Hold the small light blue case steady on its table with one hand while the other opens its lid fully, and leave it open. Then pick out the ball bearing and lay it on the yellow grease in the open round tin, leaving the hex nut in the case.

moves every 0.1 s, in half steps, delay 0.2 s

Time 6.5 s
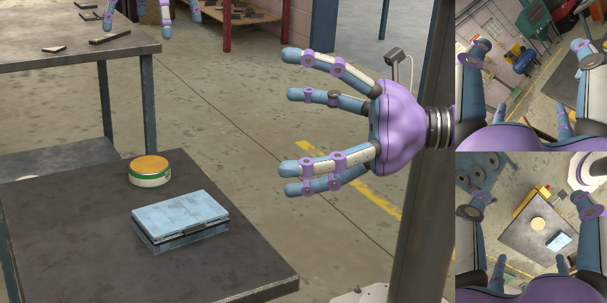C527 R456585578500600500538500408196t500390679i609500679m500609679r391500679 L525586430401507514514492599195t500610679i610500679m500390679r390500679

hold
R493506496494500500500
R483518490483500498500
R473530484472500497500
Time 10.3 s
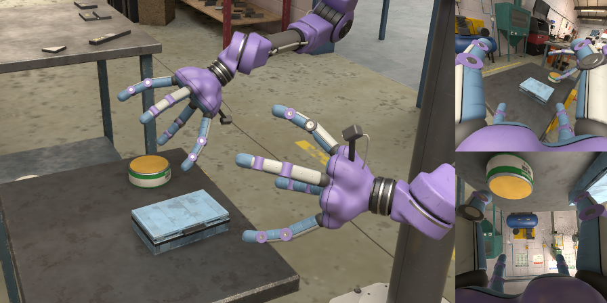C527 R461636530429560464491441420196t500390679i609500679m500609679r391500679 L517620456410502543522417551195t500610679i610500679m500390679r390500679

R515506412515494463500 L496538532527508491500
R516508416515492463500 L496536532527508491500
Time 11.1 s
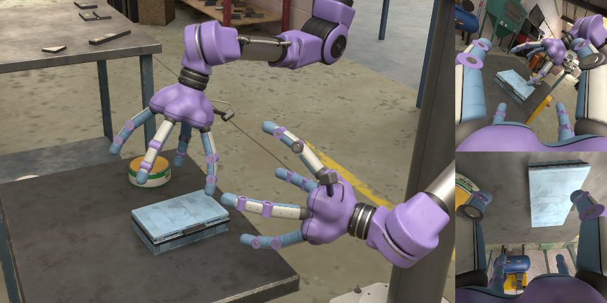C527 R468643499470592476477469408196t500390679i609500679m500609679r391500679 L515633467414495550516403517195t500610679i610500679m500390679r390500679

R526530463519496470500 L500506506
R524528471516496473500
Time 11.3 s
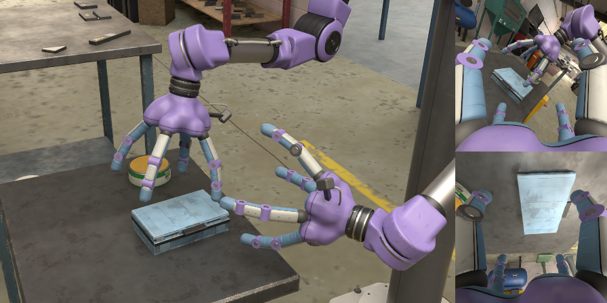C527 R471647493485598484476481405196t500390679i609500679m500609679r391500679 L515634469414494551514402512195t500610679i610500679m500390679r390500679

R522526480513496478500
R517522487511498485500
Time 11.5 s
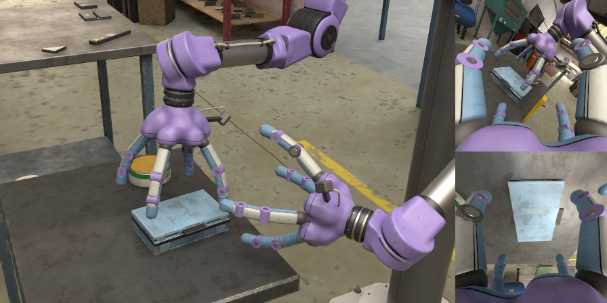C527 R474649491493599489476487404196t500390679i609500679m500609679r391500679 L515635469414494551513402512195t500610679i610500679m500390679r390500679

R513516493506498492500 L500500500
hold
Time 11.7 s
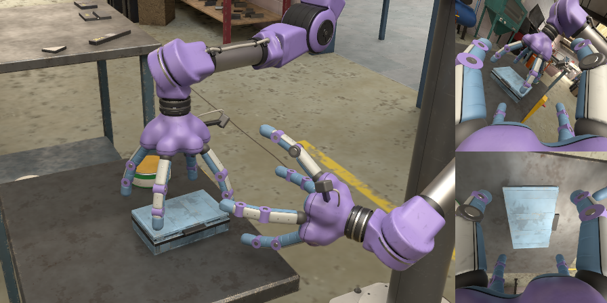C527 R476653489501600494477495403196t500390679i609500679m500609679r391500679 L515635469414494551513402512195t500610679i610500679m500390679r390500679

hold
R500498500500500500500
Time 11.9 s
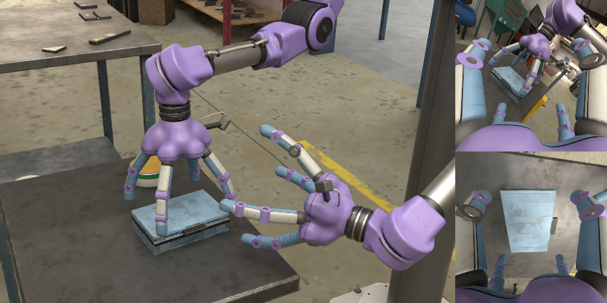C527 R477654488503600495477496403196t500390679i609500679m500609679r391500679 L515635469414495551513402512195t500610679i610500679m500390679r390500679

R500500500
hold
R500506500t500508500i492500500m500492500r508500500
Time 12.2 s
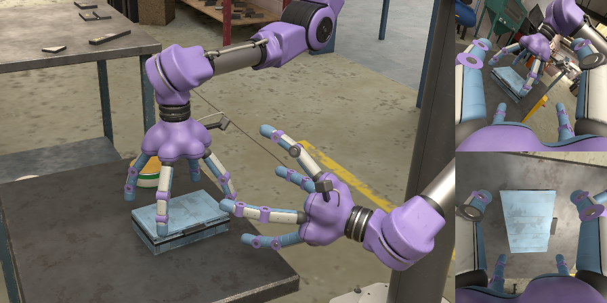C527 R477654488503600495477496403196t500390679i609500679m500609679r391500679 L515635469414494551513402512195t500610679i610500679m500390679r390500679

R498522500t500512500i488500500m500488500r512500500
R499540502500502500500t500511500i489500500m500489500r511500500
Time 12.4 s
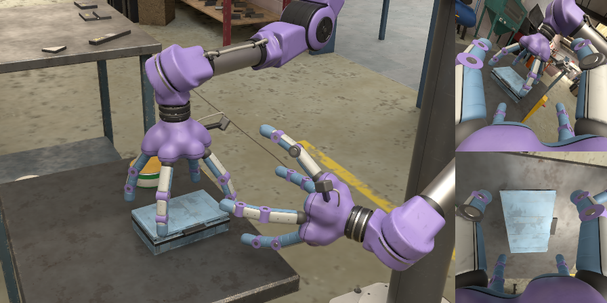C527 R477654488503600495477496403196t500391679i609500679m500609679r391500679 L515635469414494551513402512195t500610679i610500679m500390679r390500679

R499550502t500508500i489500500m500489500r511500500
R499550502t500505500i489500500m500489500r511500500
